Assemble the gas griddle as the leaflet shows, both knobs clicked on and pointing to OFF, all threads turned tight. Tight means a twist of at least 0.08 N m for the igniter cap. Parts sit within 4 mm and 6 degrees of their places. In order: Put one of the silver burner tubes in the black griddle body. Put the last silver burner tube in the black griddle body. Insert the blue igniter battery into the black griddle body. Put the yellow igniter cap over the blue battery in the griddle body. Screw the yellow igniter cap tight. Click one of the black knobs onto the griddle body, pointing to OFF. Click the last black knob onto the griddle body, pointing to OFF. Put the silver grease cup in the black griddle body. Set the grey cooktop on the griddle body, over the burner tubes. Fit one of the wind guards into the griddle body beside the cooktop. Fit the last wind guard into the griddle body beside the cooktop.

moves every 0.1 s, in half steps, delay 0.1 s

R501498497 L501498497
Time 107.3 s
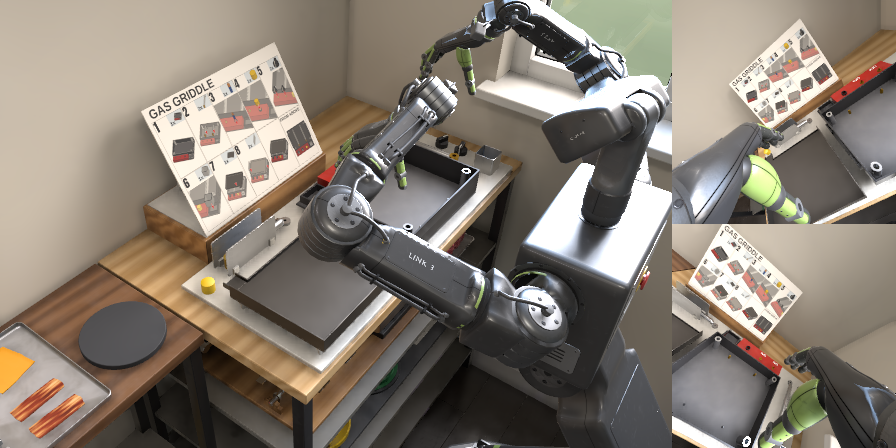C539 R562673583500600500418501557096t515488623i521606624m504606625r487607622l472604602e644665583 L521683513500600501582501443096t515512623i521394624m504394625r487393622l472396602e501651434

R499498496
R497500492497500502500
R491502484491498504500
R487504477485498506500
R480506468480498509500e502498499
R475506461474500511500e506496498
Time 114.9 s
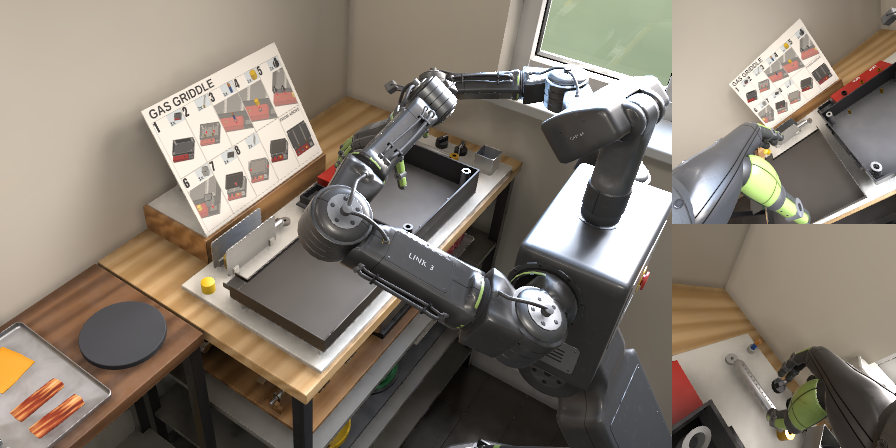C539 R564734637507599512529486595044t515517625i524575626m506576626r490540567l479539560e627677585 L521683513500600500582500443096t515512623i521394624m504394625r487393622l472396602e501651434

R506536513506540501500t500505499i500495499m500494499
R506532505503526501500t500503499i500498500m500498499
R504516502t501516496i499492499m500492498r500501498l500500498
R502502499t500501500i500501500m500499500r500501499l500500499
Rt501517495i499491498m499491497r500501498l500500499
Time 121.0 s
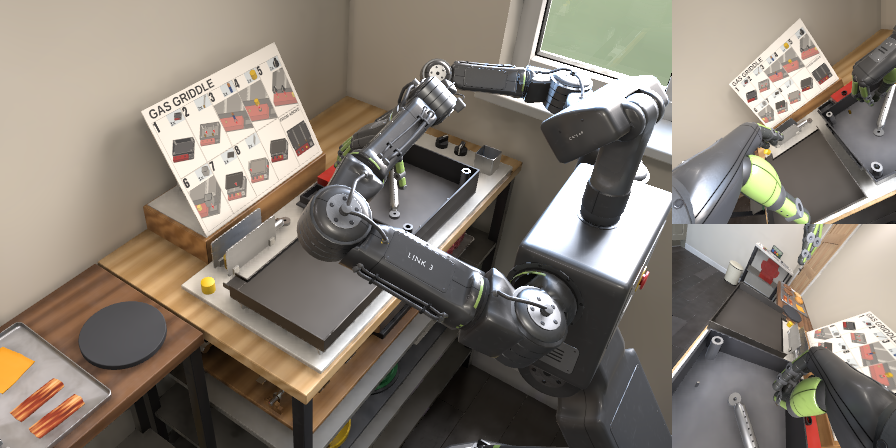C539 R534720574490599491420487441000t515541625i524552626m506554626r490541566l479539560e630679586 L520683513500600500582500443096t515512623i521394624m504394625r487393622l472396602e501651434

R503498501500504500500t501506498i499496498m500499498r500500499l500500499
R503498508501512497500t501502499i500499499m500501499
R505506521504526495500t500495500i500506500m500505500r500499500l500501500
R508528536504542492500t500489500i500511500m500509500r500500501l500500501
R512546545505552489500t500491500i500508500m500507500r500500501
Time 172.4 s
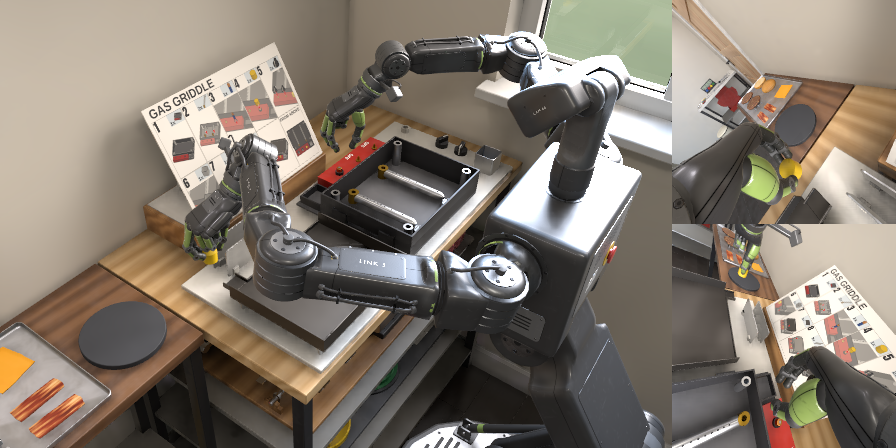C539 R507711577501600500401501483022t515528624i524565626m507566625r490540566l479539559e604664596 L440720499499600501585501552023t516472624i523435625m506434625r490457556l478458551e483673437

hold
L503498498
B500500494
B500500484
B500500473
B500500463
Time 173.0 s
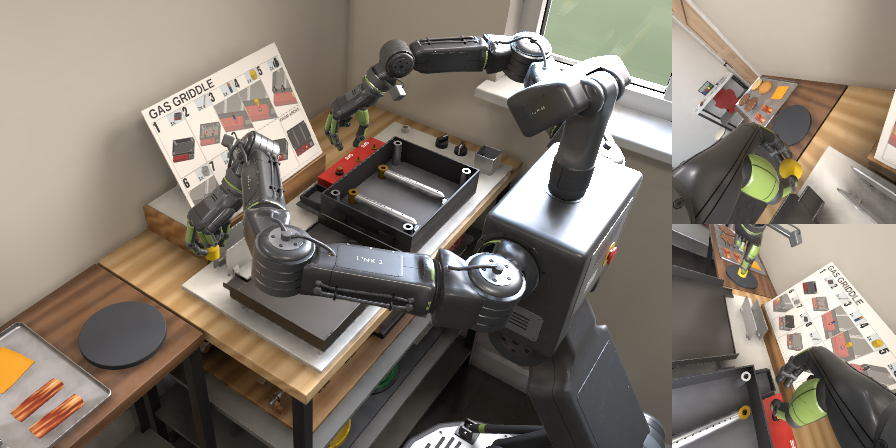C539 R510710580501600500401501487022t515528624i523565626m507566625r490540566l479539559e607664596 L441720504499600501587500549023t516472624i523435625m506434625r490457556l478458551e482673440

Lt500487496 B500500453
B500500444
B500500437
B500500432
B500500427
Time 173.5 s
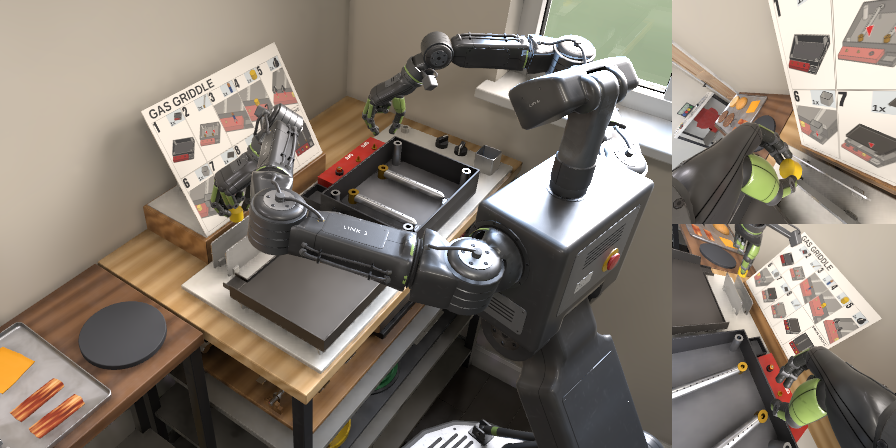C539 R534711596501600500400501507022t515528624i523565626m507566625r490540566l479539559e630664593 L451720537499600501595501531023t515472624i523435625m506434625r490457556l478458551e478673463

B500500424
B500500422
B500500424
B500500425
R501498497501500502500 B500500429
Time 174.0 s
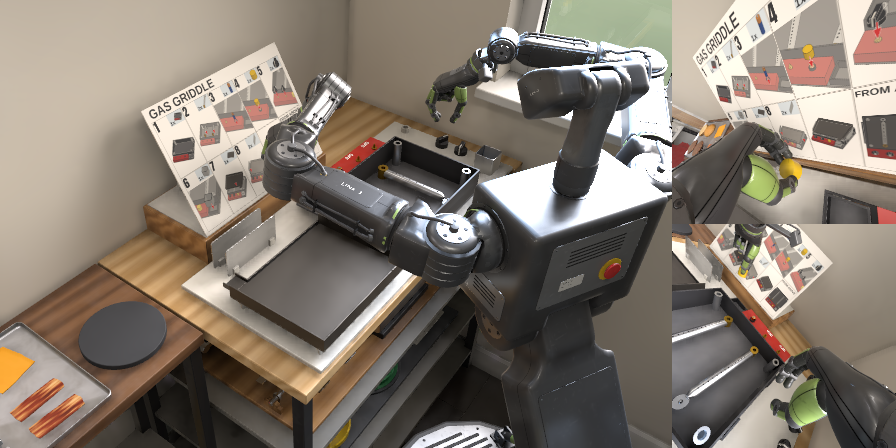C539 R573711611501600499407501536022t515528624i523565626m507566625r490540566l479539559e664664580 L476720578499600502600501502023t515472624i523435625m506434625r490457556l478458551e481673499

B500500435
B500500441
B500499448
B500499457
B500500467
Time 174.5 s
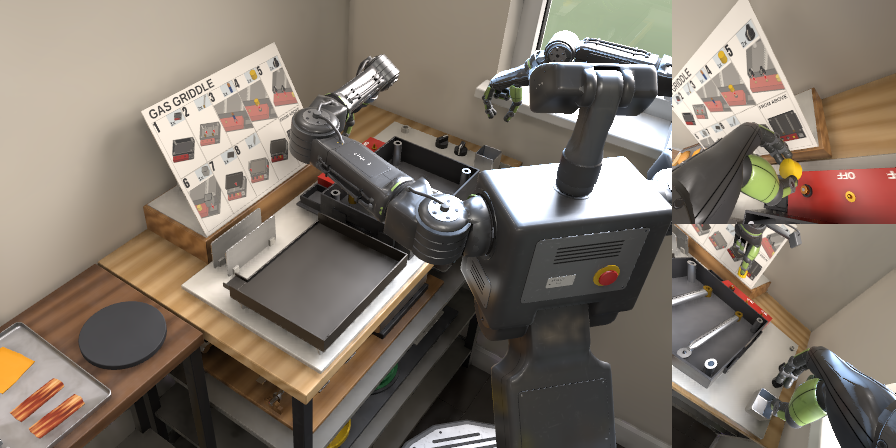C539 R605711614500600500417500556022t515528624i523565626m507566625r490540566l479539559e688664562 L504720604500600502598501479023t515472624i523435625m506434625r490457556l478458551e491673527

B500501478
B500500489
hold
hold
hold
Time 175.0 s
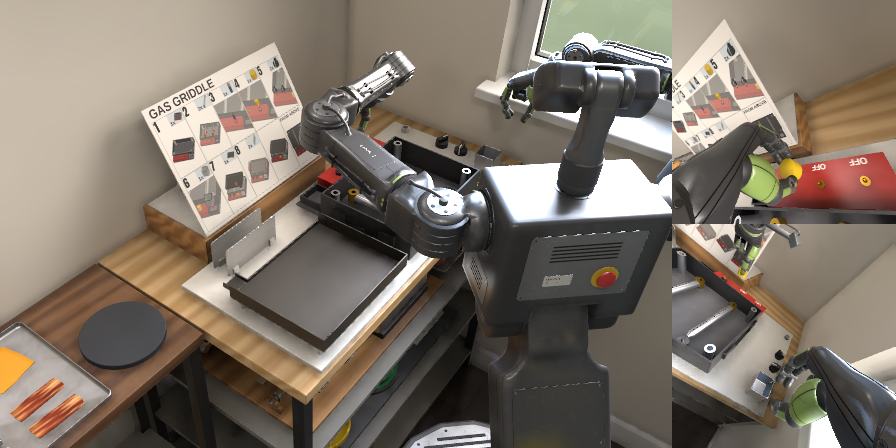C539 R614711613500600500421500561022t515528624i524565626m507566625r490540566l479539559e695664555 L511720609500600502596501473023t515472624i523435625m506434625r490457556l478458551e495673535

hold
L493508483500494500500
L484520467501488502500
L475532454501484502500
L472538449501482502500
L479540459500486500500
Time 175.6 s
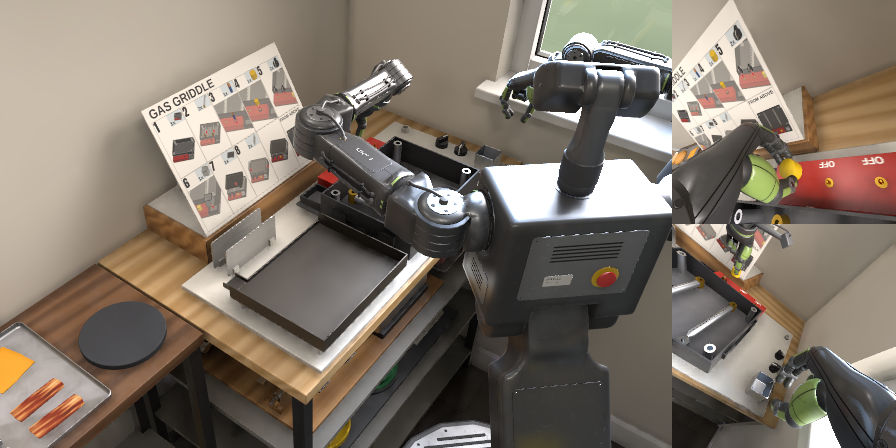C539 R614711613500600500421500561022t515528624i523565626m507566625r490540566l479539559e695664555 L508725603499600502598501481023t515472624i523435625m506434625r490457556l478458551e491676532

L488534476498492501500
L498520490
L502504496
hold
L501498497
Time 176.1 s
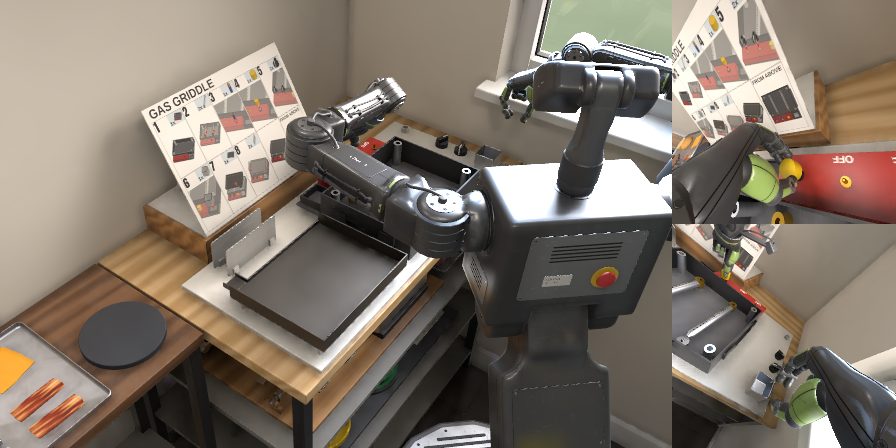C539 R613711613500600500421500561022t515528624i523565626m507566625r490540566l479539559e695664555 L505732598498600502599502488023t515472624i523435625m506434625r490457556l478458551e488680529

hold
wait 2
L502498496502500499500
L504500495503500498500
L502504496503500498500
L501508497
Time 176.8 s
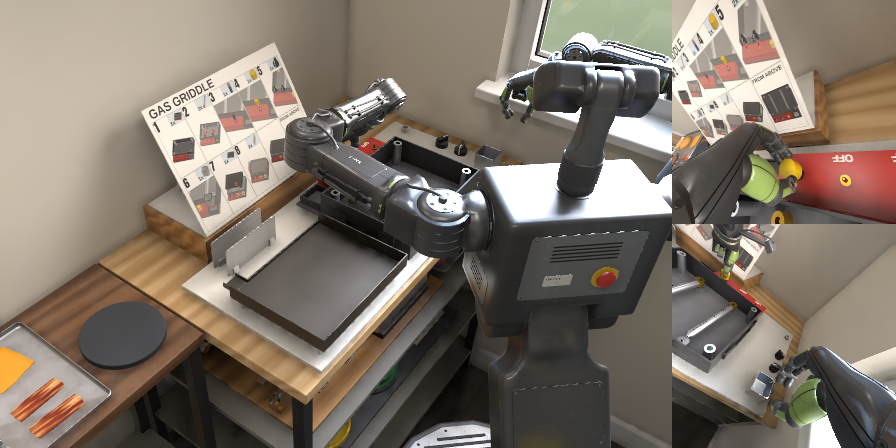C539 R613711613500600500421500561022t515528624i523565626m507566625r490540566l479539559e695664555 L505733597499600503599501488023t515472624i523435625m506434625r490457556l478458551e488680529

L501512497
L501512497t499487497i499507498m501507498
hold
hold
hold
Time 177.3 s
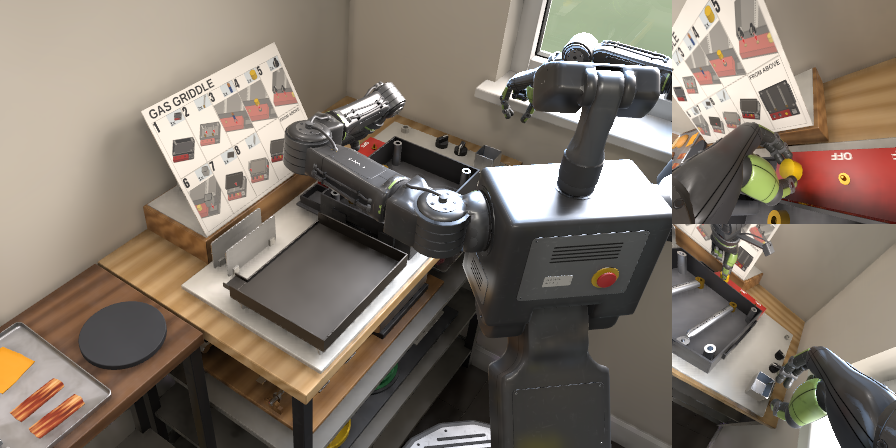C539 R614710613500600500421500561022t515528624i523565626m507566625r490540566l479539559e695664555 L505735597500600504599501488023t515473624i523435625m507434625r490457556l478458551e487681529

hold
hold
L501502497500540500500e481490476
Re498502501 L499502498498582501500
L499500496498598501500t502486496m500506497
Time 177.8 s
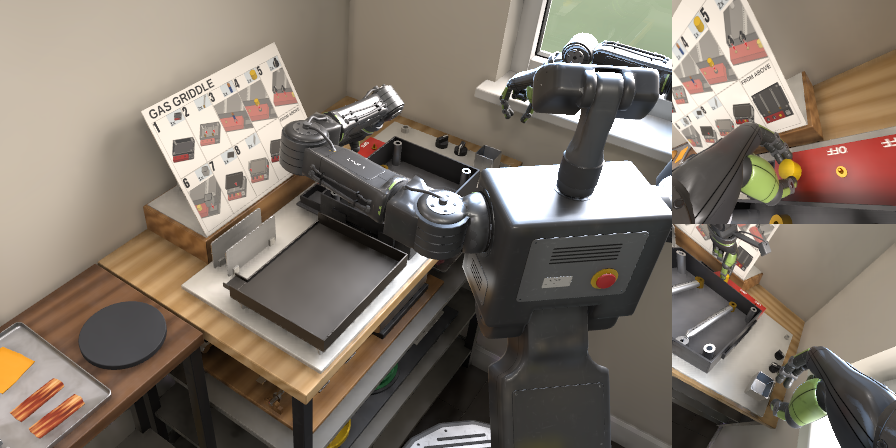C539 R614711613500600500421500561022t515528624i523565626m507566625r490540566l479539559e695664555 L505736598500600504595501468023t514473624i523436625m507434625r490457556l478458551e486680526

L498502497499600503500
L498502497499600503500
L499500496499598503500
L499502496501592502500
L499502498501586502500e484500460
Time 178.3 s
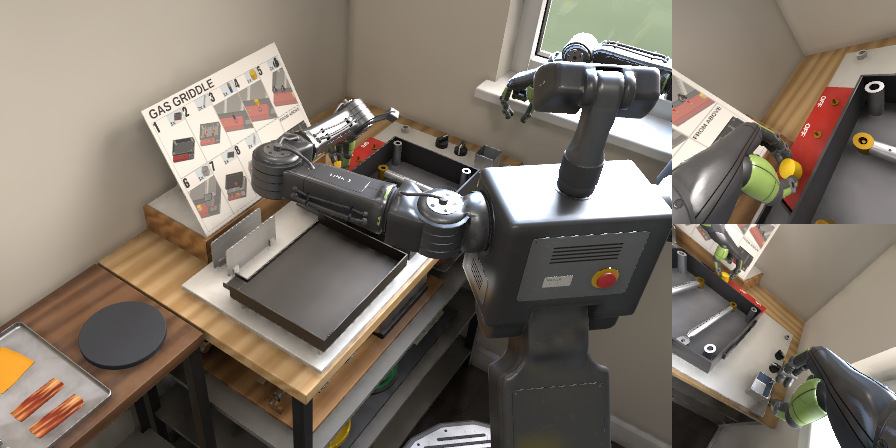C539 R614711613500600500421500561022t515528624i523565626m507566625r490540566l479539559e695664555 L505735597500600503532503405023t516473624i523435625m507434624r490457556l478458551e474680508

L499500498501580502500
L499500498501576502500
L499500498500572500500
L499500498500572500500
L499500498501574502500
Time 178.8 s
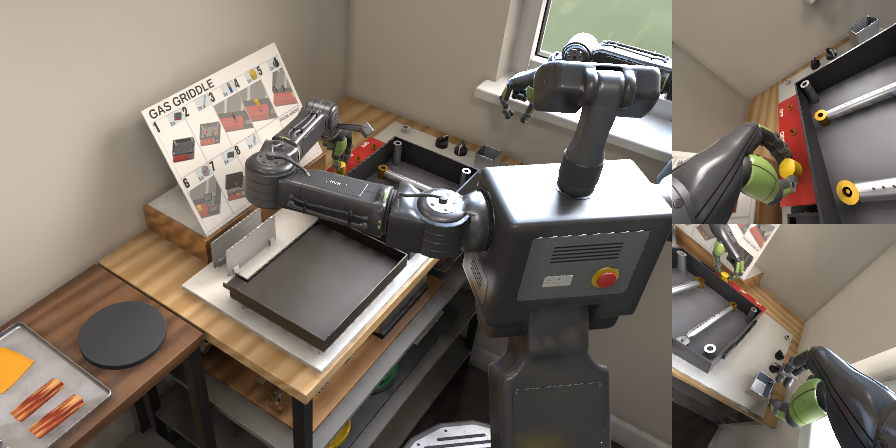C539 R613711613500600500421500561022t515528624i524565626m507566625r490540566l479539559e694664555 L505735597500600503461502408023t516473624i523435625m507434624r490457556l478458551e471681502

Re498502501 L499500498501576502500e514536534
L499500498499586503500
L499500498501584502500
L502500499500554500500
L502500499500518500500
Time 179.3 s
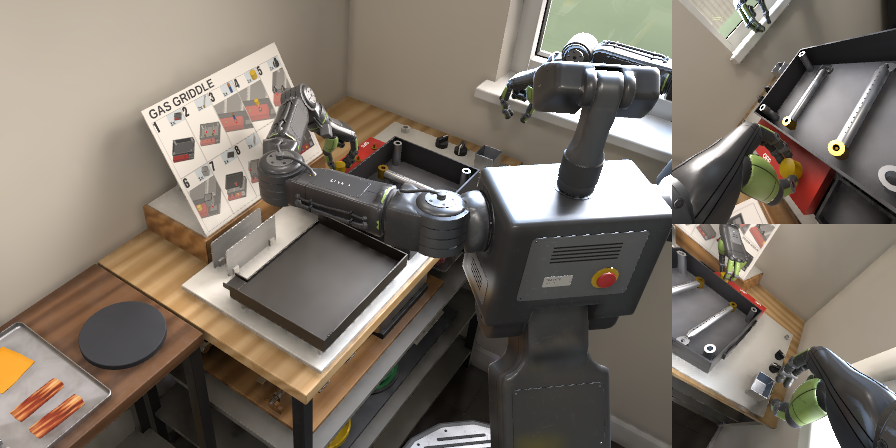C539 R613711613500600500421500561022t515528624i523565626m507566625r490540566l479539559e694664555 L505736597500600503410501457023t516473624i524435625m507434624r490457556l478458551e476688512

hold
hold
L500500500500498500500t499491498i499505499m499504499
L500498500500492500500t500497500i500502500m500501500
L501494497500480500500t500501500i500499500m500499500
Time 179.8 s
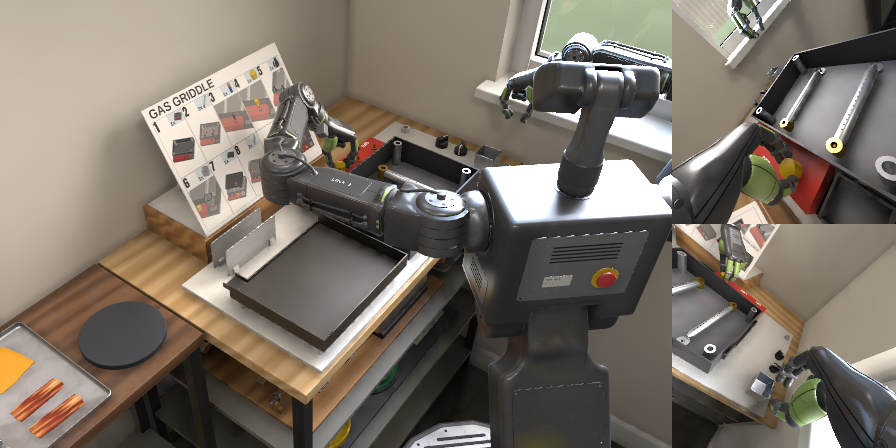C539 R613710613500600500421500561022t515528624i523565626m507566625r490540566l479539559e694664555 L505735597500600503409502458023t516473624i524435625m507434625r490457556l478458551e477688514

L499490496500468500500t500503500i500497500m501497500
L499490498500446500500t500504500i500495500m500496500
L501492497502424499500
L502496496502418499500
L503496498502422499500i500498500m500499500r500502504l501502503
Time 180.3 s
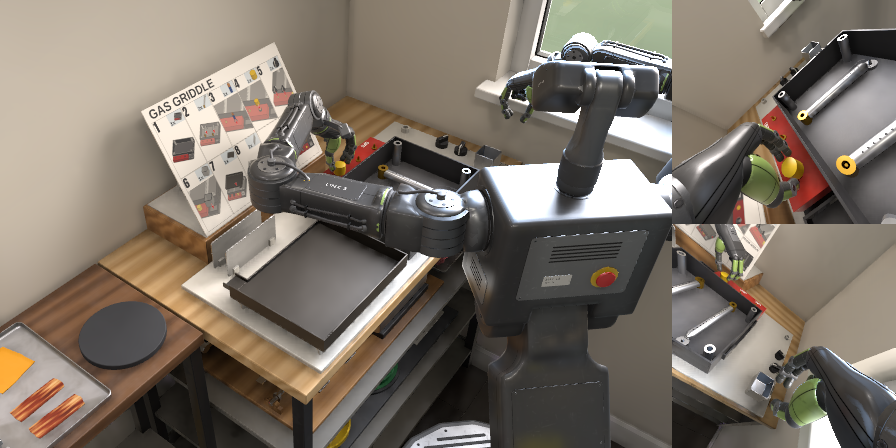C539 R613711613500600500421501561022t515528624i523565626m507566625r490540566l479539559e695664555 L505735597499600503440502420033t516477624i524429626m507429625r490457556l478458551e473686505

L504496499501424497500t499501500m500499500r500501504l500501503
L503498498501424497500r500502506l500501504
L502496499502422499500r500500504
L500498500502416499500m499499500r500500504l501502504
L500496500501408497500r500500502
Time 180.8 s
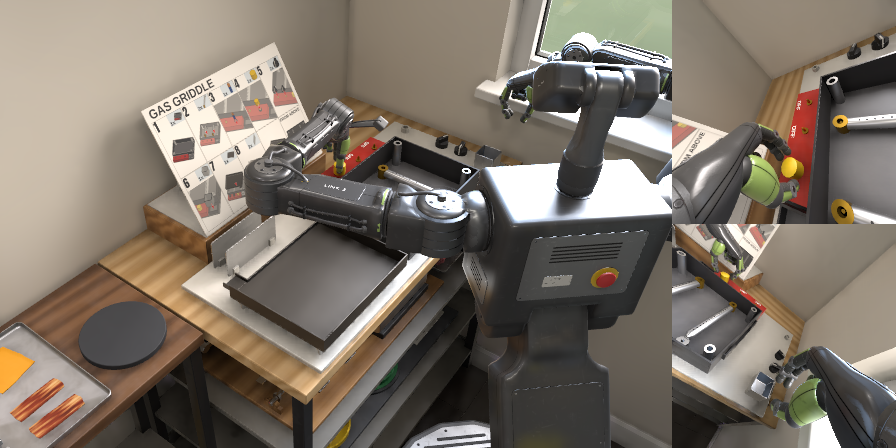C539 R613711613500600500421500561022t515528624i523565626m507566625r490540566l479539559e694664555 L505734597500600503508503400035t515478624i524428626m507428625r490459562l478460556e471685501

L502496499501402497500r500500502l501501503
L503498501502398499500e535496575
L503498501499398498500r500501501
L502496499499398498500r500501501l500500501
L502500496499412498500t500495500i500506500m500504500
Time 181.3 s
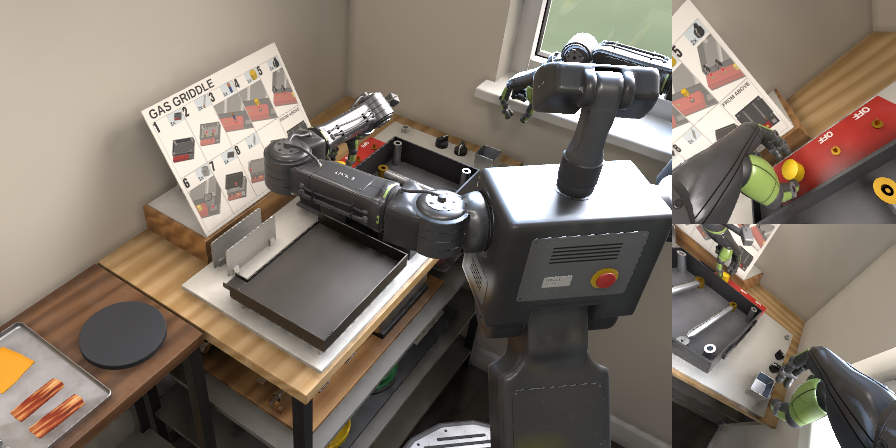C539 R613711613500600500421500561022t515528624i523565626m507566625r490540566l479539559e694664555 L505734597500600504585502447035t515478624i524428626m506428625r490459565l479461559e479685517

L502506496499438498500
L502508496497464499500t500495500i500506500m500504500
L501504497498482501500t500501500i500506500m500504500
L501500497500492500500t500501500i500501500m500504501
L501500497500502500500m500504500
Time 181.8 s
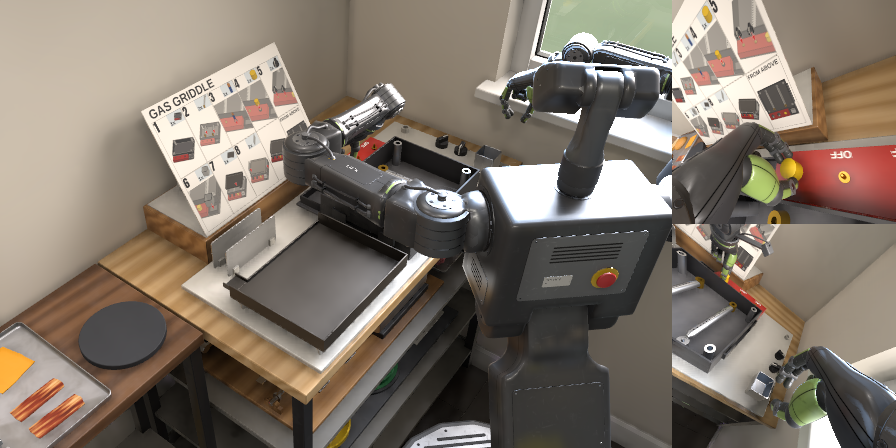C539 R614711613500600500421500561022t515528624i524565626m507566625r490540566l479539559e695664555 L505735597500600504599501487026t515476625i524435626m506433625r490460566l479461560e487687528

L501500497500524500500m500505500e489494488
L501500497498560501500t500496499i499504499m500502499
L502498499498588501500t501491498i499507498m500503498r500500498l500500498
L501498497501596502500t501487497i499509498m500505498r500500497l501500497e451490429
L501498497501596502500t501487497m500506498r500500497
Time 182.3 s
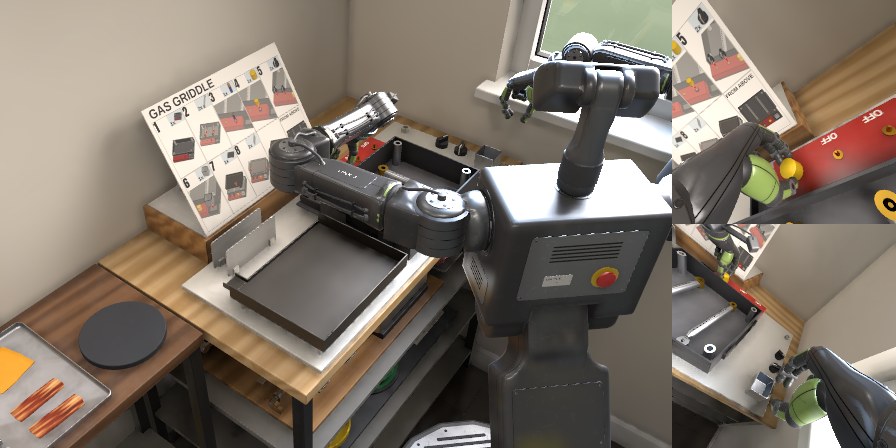C539 R613711613500600500421500561022t515528624i523565626m507566625r490540566l479539559e695664555 L505736597500600503581502442024t515474624i524435626m506436625r490460565l478461559e481686520

L502498496499596503500t500486497i499509498r500500497l501499497
L503498498501594502500r500500497
L503498498500590500500i498510497r500500497l500500498
L502498496500586500500r500500497l500500498e487490470
L502498496500580500500
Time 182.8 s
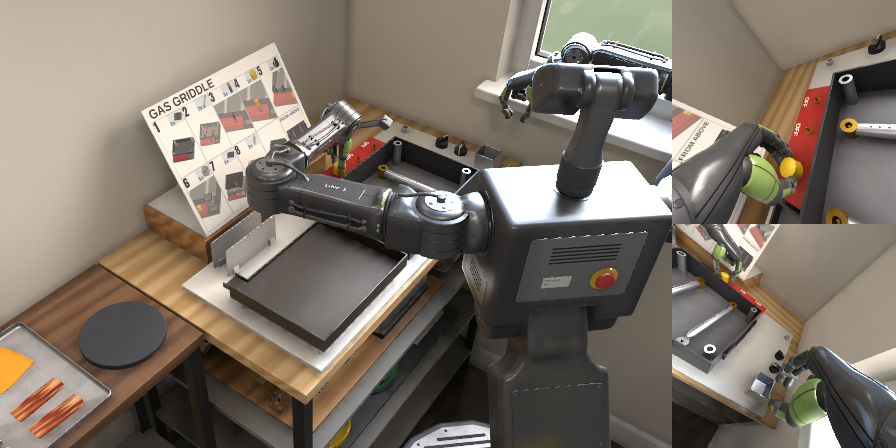C539 R613711613500600500421500561022t515528624i523565626m507566625r490540566l479539559e694664555 L505736597499600503506503400022t515473624i524435626m506436625r490460560l479461555e472685503

L502498496500574500500m500507497r500499498l500499498
L502498496498574501500
L502498496498574501500
L502496496500576500500t502488497r500499498l500499499
L502496496498584501500
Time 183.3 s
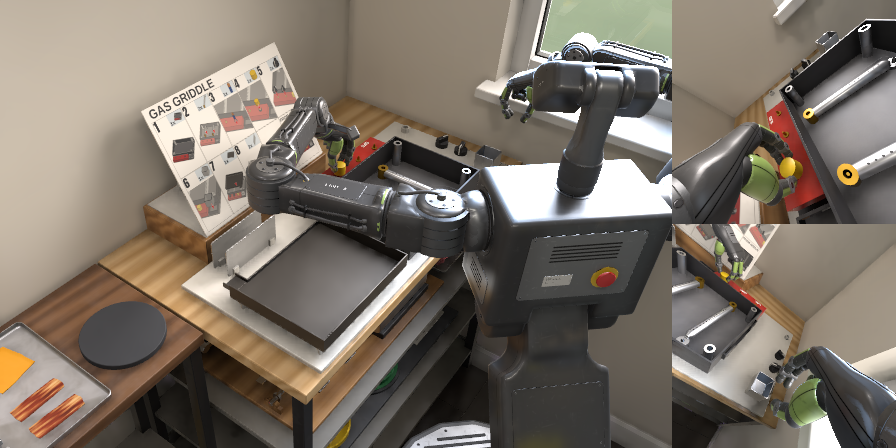C539 R613711613500600500421500561022t515528624i523565626m507566625r490540566l479539559e695664555 L505736597499600503439502420022t514473624i524435626m506436625r490459558l479460552e472685503

L502496496498588501500
L501496494500560500500r499498499l500499499
L501496494500524500500
Lt501489497m500506498
L501496494t501488497m500507498
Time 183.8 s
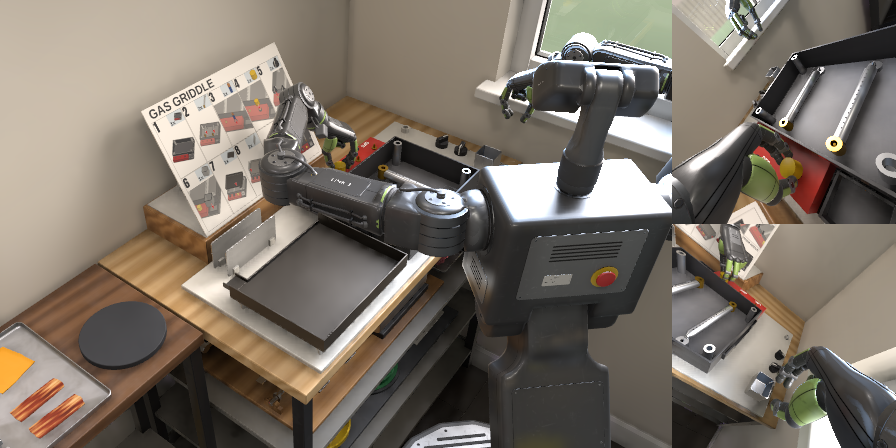C539 R613711613500600500421500561022t515528624i523565626m507566625r490540566l479539559e695664555 L505736597500600504408501461022t515473624i524435626m506436625r490457556l478458551e477689514

Lt501490498i499508498m500506498
L502496496499494498500t501496499i500503499m500502499
L502496496499490498500t501501500i500499500m500499500
L501492494500482500500t501503500i500497500m500497500
L501486497500470500500t501505500i499495500m500496500
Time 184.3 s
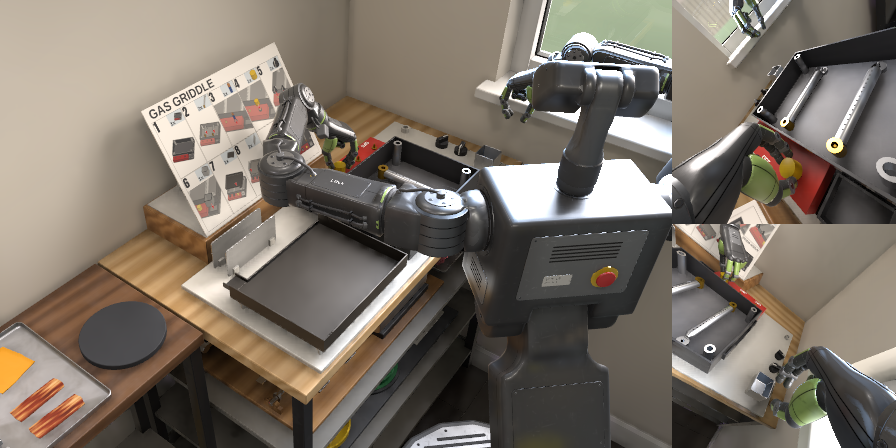C539 R613711613500600500421500561022t515528624i523565626m507566625r490540566l479539559e695664555 L505736597500600504410502456025t514474624i525434626m506434626r490457556l478458551e476689513

L501488497500446500500t500505500i499493499m500494499r500501502l500501501
L502494499499424498500t500503500i499495499r500502506l501503503
L502496499501418497500t500501500i500498500m501498500r500502504l501502506e483482461
L503496498502422499500r501503504l501501504
L503498498502424499500i500501500r500502504
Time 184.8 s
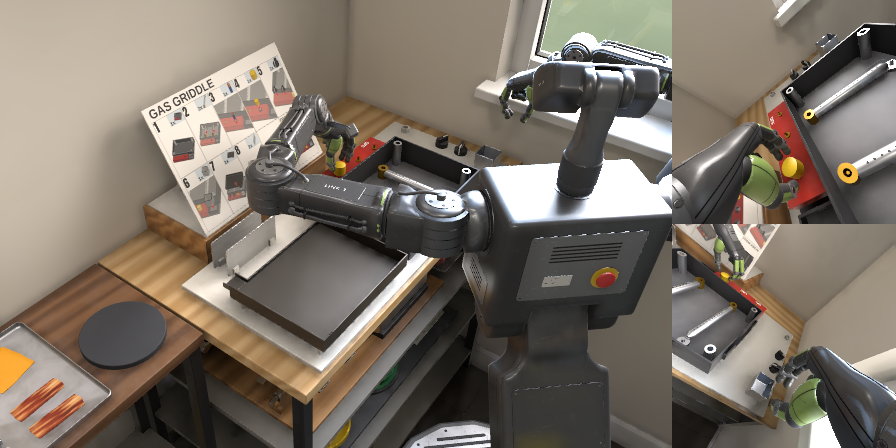C539 R613710613500600500421500561022t515528624i523565626m507566625r490540566l479539559e695664555 L504734597499600503451503413037t515479624i524427625m506427625r490459560l478460555e472686503

L504498499501424497500r500501503l500500502
L503496501501422497500r500500502
L502496499501418497500r500500502l500500502
L502496499502410499500r500499502
L500498500502402499500l500500501
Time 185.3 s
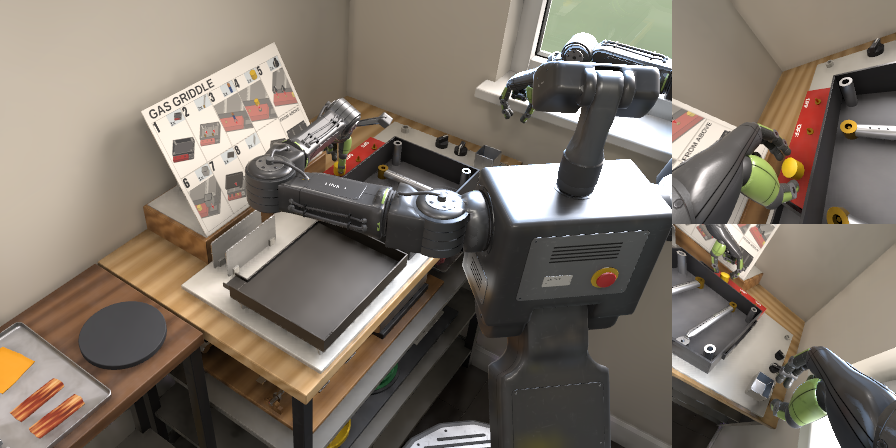C539 R613711613500600500421500561022t515528624i523565626m507566625r490540566l479539559e694664555 L505734597500600503523503403036t515479624i524428625m507428625r490461565l478460558e472684503

L501496502501398497500
L502496499499398498500l501500501e545502583
L503498498499398498500
L503500498499408498500t500495500i500504500m500505500e550502572
L502506496499436498500
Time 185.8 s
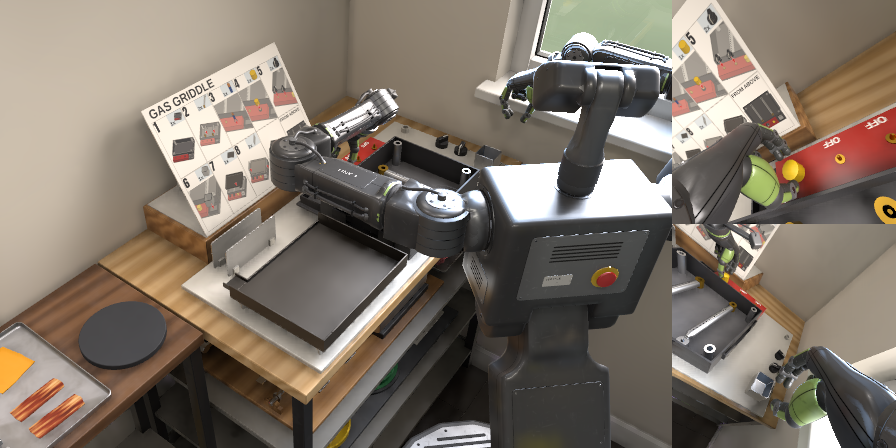C539 R613711613500600500421500561022t515528624i523565626m507566625r490540566l479539559e694664555 L505734597500600504592501461036t515479624i524428625m507428625r490460566l479460559e481685521

L501508497500462500500i500504500m500505500
L501504497500478500500t500496500i500504500m500505500
Lt500501500i500504500m500505500
L501500497497502499500i500504500m499500500
L501500497498522501500t501498500i500501500m500501499
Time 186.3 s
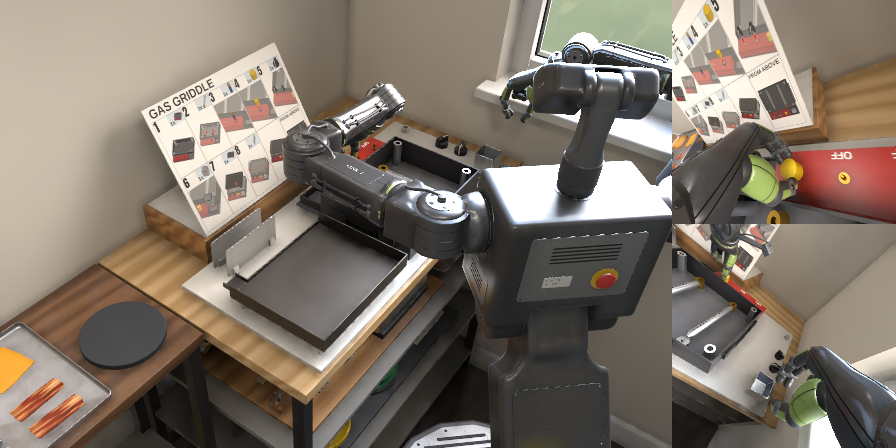C539 R613710613500600500421500561022t515528624i524565626m507566625r490540566l479539559e695664555 L505736597500600504599501487026t515476624i524434625m507435626r490460566l479460559e487686528

L501498497500556500500t501492498i500502499m500504498r500500499l500500499
L501498497500584500500t501488498i499504499m500506498r500500497l500500497e455490441
L501498497499596503500i499505499
L501498497499598503500t500489497i499506498m500506498r500500497l501500498
L501498497501598502500t499488497i499507498m500507498r500500497l501500498
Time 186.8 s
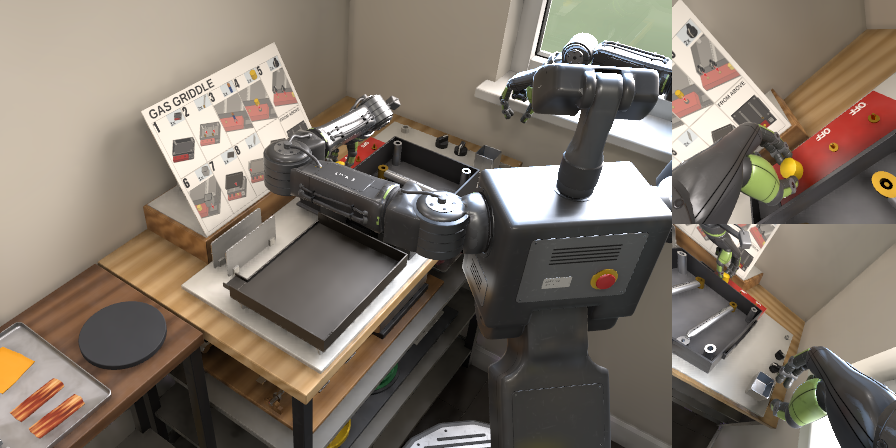C539 R613710613500600500421500561022t515528624i523565626m507566625r490540566l479539559e695665555 L505736597500600503571502429023t516473624i524434626m506435625r490460563l479460557e478685517

L501498497501594502500t499487497i499508498l500500498e470496436
L501498497501590502500m499508497r500500497l500500498
L501498497500586500500l500500498e487492468
L501498497500580500500r500499497l500499498
L501498497500576500500
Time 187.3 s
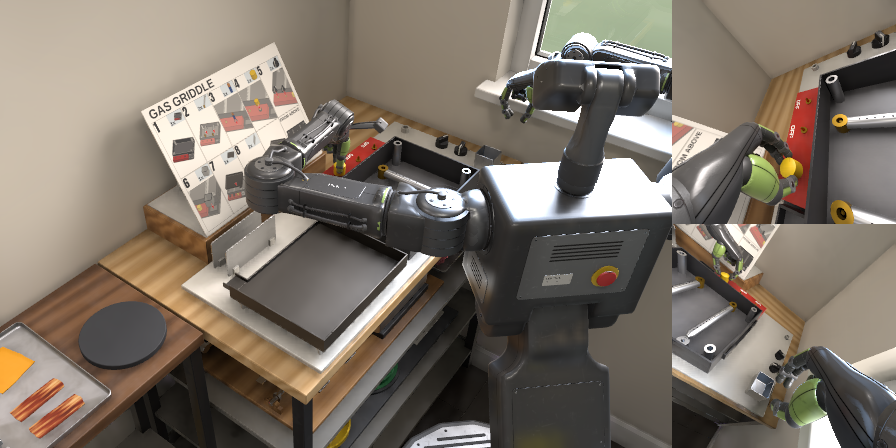C539 R613710613500600500421500561022t515528624i524565626m507566625r490540566l479539559e695664555 L505736597500600503493503400023t516473624i524434625m506435625r490460559l479460553e471684502

L501498497500574500500
L501498497501574502500r500499498l500499498
L501498497499576503500
L501498497498582501500
L501498497498588501500t499488497r499498499
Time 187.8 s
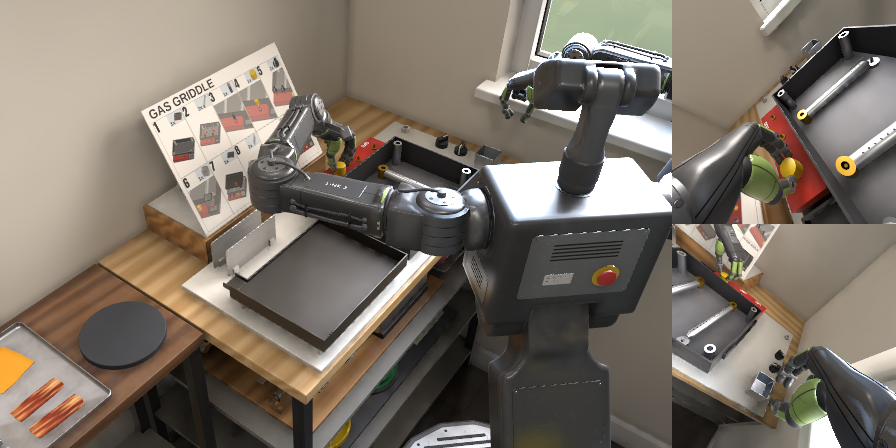C539 R613711613500600500421500561022t515528624i523565626m507566625r490540566l479539559e695663555 L505736597499600504429502430023t515473624i524434625m506435625r490459556l478458551e472686505

L502498496500564500500
L502498496499526498500
hold
hold
L499498496500496500500t500490497i499506498m500507497
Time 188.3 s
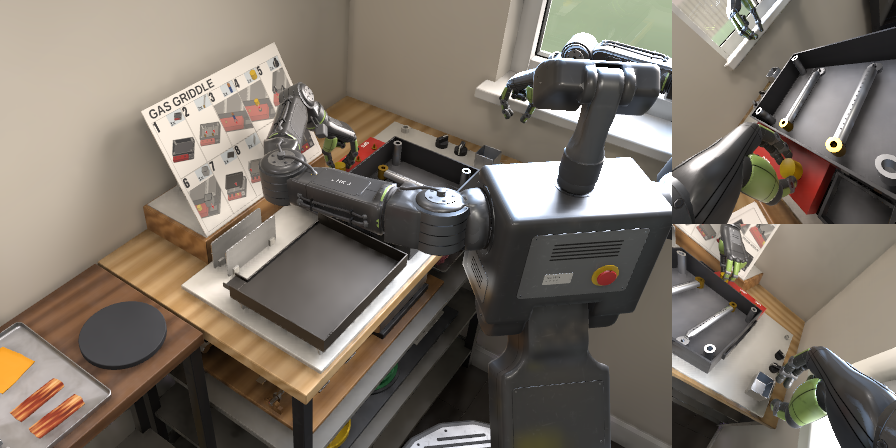C539 R613711613500600500421500561022t515528624i523565626m507566625r490540566l479539559e695663555 L505736597500600503408502460022t514472624i524435625m506435625r490457556l478458551e477689514

L501496497500490500500t501496499i500502499m500503499
L501492497500480500500t501501500i500499500m500499500
L501488497500468500500t501502500i500497500m500497500
L501488497500446500500t501504500i500496500m500496500
L501492497500424500500t501505500i500494500m500494499r500502504l500501503
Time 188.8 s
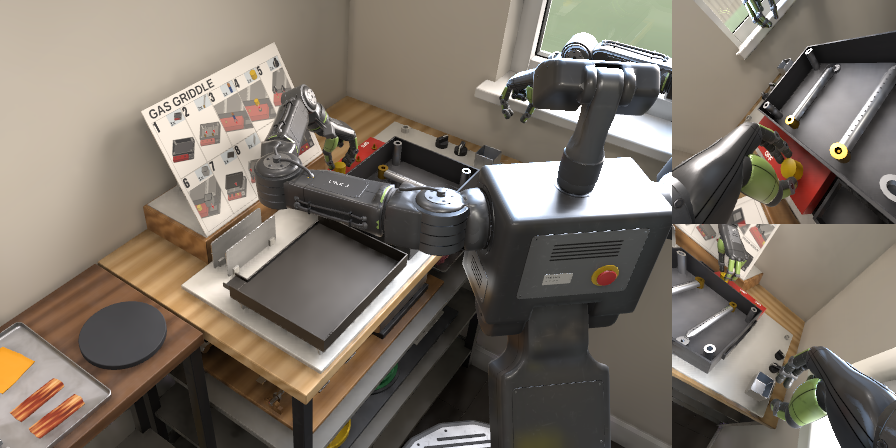C539 R613711613500600500421500561022t515528624i524565626m507566625r490540566l479539559e695663555 L505735597500600503418502442027t514475624i524432625m506432626r490457556l478458551e475688510

L503496498502418499500i500496500m500496500e481482459
L504496499502422496500r500502507l501502506
L503496498501424497500
L502496499501424497500r500500504l500500503
L502498499501422497500r500500502l500500502
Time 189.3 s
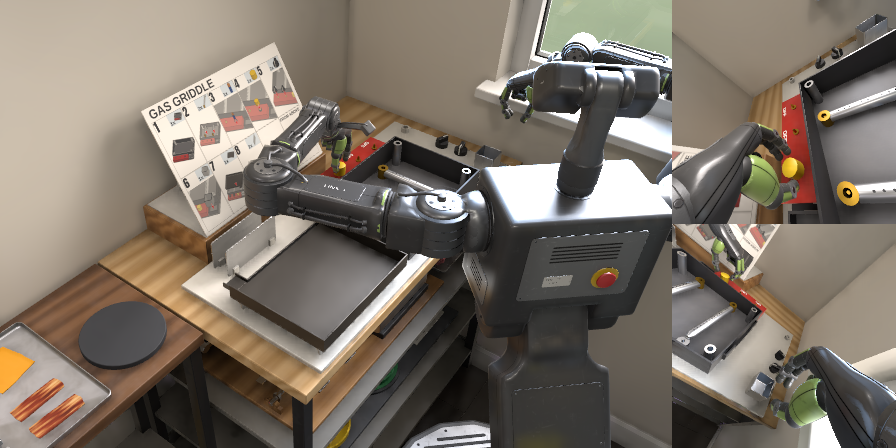C539 R613710613500600500421500561022t515528624i523565626m507566625r490540566l479539559e694664555 L505734597500600503478503402036t515479624i524428625m506427626r490460563l479461557e471684501

L502498499502418499500r500500502l500500502
L503498501502408499500r500500502
L503496501501400497500
L501496502501398497500
L500498500499398498500e544498581
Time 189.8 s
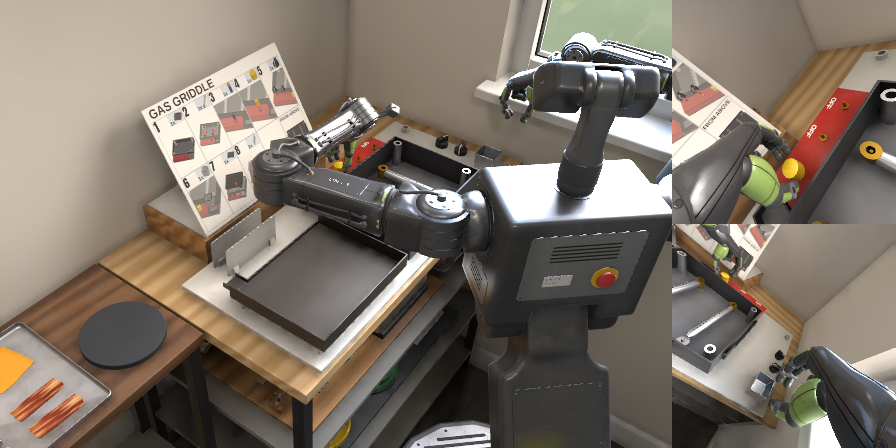C539 R613711613500600500421500561022t515528624i524565626m507566625r490540566l479539559e694664555 L505734597501600504559503419036t515479624i524428625m506428626r490460566l478461559e474685509

L501498497499398498500
L502498496499412498500t500495500i500505500m501506500
L505506497499438498500
L502510496497464499500i500505500m500506500
L501504497498480501500t500496500i500505500m500506500
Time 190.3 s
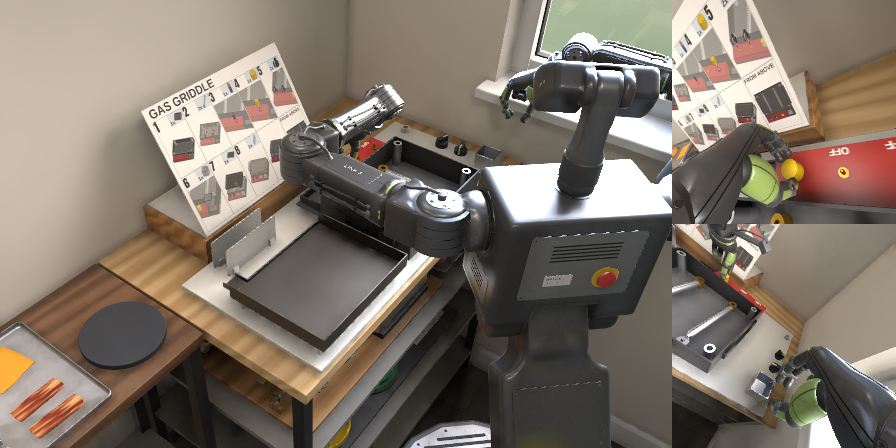C539 R614711613500600500421500561022t515528624i523565626m507566625r490540566l479539559e695664555 L505735597500600504598501482028t515475624i524432625m507433626r490460566l478461559e485686526

Lt500501500i500505500m500506500
L501498497500502500500i500503500m500501499
L501500497500524500500t501494499m500503498
L502500499500562500500t501488498i499503499m499505498r500500497l501500498e468492461
L502498499498588501500t501484496i499506498m499507497
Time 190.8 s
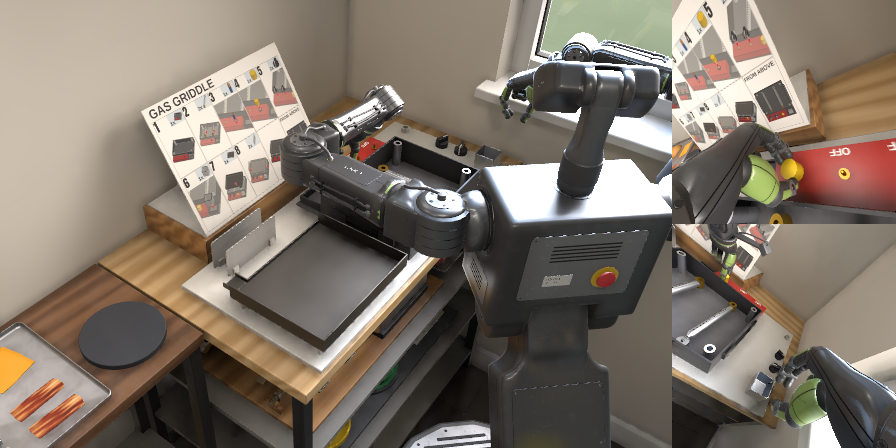C539 R613711613500600500421500561022t515528624i523565626m507566625r490540566l479539559e695664555 L505736597500600503597501474024t515475624i524435626m506436625r490460566l478461559e486687527

L501498497499596503500r500500497l501500497
L501500497501596502500t500485496i499508498m500508497r500500497e456496426
L501498497501596502500l501500498
L501498497499594503500t500486497r500500497l500500498
L501498497498590501500
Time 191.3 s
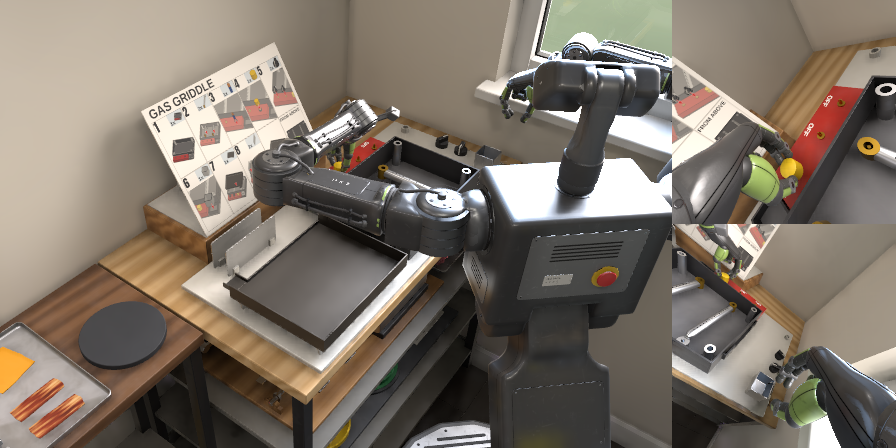C539 R613710613500600500421500561022t515528624i524565626m507566625r490540566l479539559e695664555 L505736597499600503539503408023t516473624i524435626m506436625r490460561l479460555e474685508

Re498504501 L501498497500584500500m500509497r500499497l500500498e488492469
L501500497500578500500
L501498497500576500500r500499498l500499498
L501498497500574500500
L501500497500574500500
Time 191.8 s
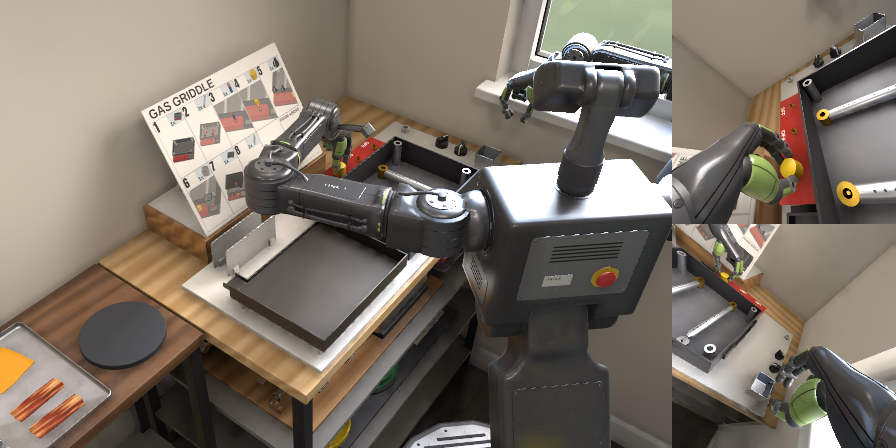C539 R613711613500600500421500561022t515528624i524565626m507566625r490540566l479539559e695664555 L505736597499600503464503407023t516473624i524435626m506435626r490459558l478460552e471684501

L502498496498576501500t499487496r500499499l500499499
L502498496498584501500
L501498497498588501500
L502498496500560500500r499499499
L502498496500524500500
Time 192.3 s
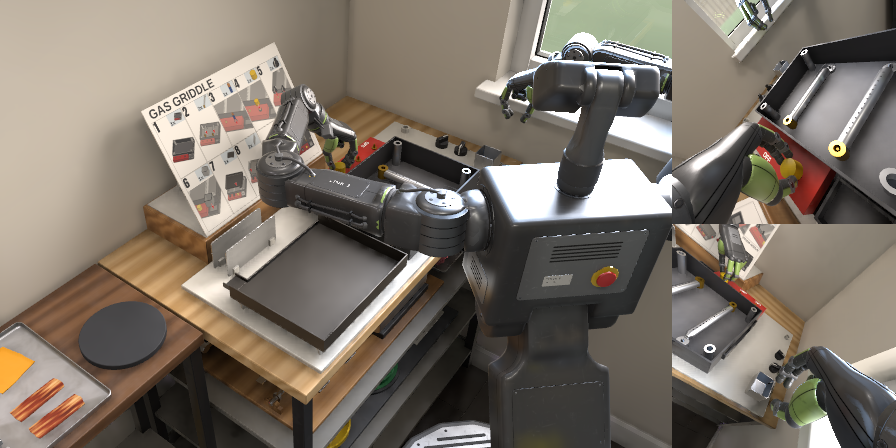C539 R613711613500600500421500561022t515528624i524565626m507566625r490540566l479539559e695664555 L505736597500600503410501456023t515473624i524435626m506436626r490458557l478459551e476688512

hold
hold
L499498496500496500500t501489497i499506498m500507497
L499496496500490500500t500496499i500502499m500503499
L501492497500480500500t500501500i500499500m500499500
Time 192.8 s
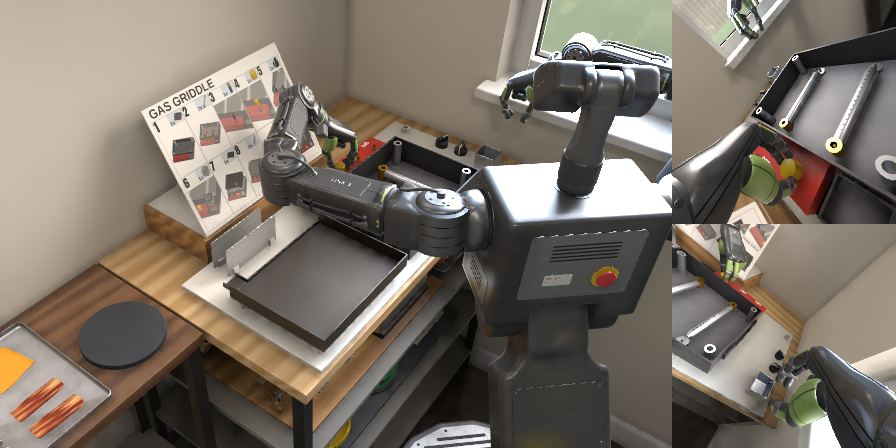C539 R613711613500600500421500561022t515528624i523565626m507566625r490540566l479539559e695664555 L505736597500600503409502459023t514473624i524435625m506435626r489457556l478459551e477689514

L501488497500466500500t500503500i500497500m500497500
L501488497500442500500t501505500i500495500m500496500
L501492497500422500500t501505500i499493500m500493499r500502503l500501503
L502496499502418499500t501503500i499495500m500495499r500502506e483482461
L503496501502422499500t501501500i500498500m500498499r500500505l501503504
